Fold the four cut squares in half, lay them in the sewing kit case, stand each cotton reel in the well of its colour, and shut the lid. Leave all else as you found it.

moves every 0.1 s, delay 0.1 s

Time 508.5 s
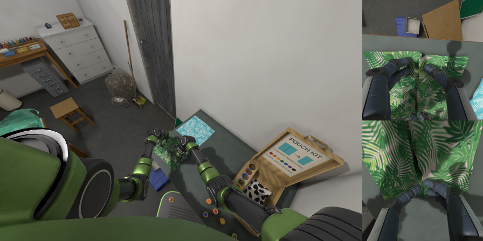C555 R497740328501600501576499565006t500489645i512510647m488515648e541651265 L465739364500600501576499566029t500510645i512465647m488465647e448657269

hold
L500501500
L500503500
L500504499
L500504499
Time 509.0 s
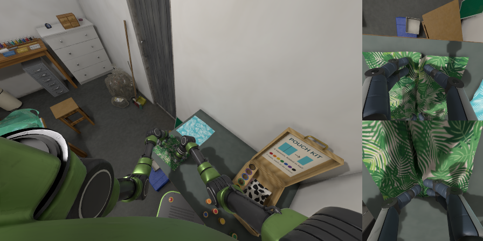C555 R497740328501600501576499565006t500489645i512510647m488515648e541651265 L465740364500600501576499565029t500510645i512464647m488464647e448657270

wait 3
Li500505500m500504500
hold
hold
Lm500504500
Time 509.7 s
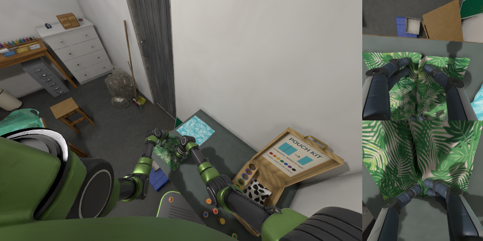C555 R497740328501600501576499565006t500489645i512510647m488515648e541651265 L465740364500600500575500566027t500510645i512466647m488466646e448657270

L501501499
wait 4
Li500511500m500511500
hold
Li500509500
hold
